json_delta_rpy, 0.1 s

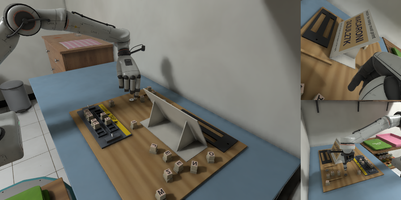R 705 -85 78, -2 0 -100, -27 -96 1, 26, tips 21 33 176, 22 100 178, 9 62 105, -14 57 94, -30 55 85. Base. Camera 295 -806 511, 51 71 -49, 81 -58 0

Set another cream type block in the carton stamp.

{"arm": {"position": {"x": 21.8, "y": -0.7, "z": 0.2}, "rotation": {"roll": 0.1, "pitch": 0.1, "yaw": 6.6}}}
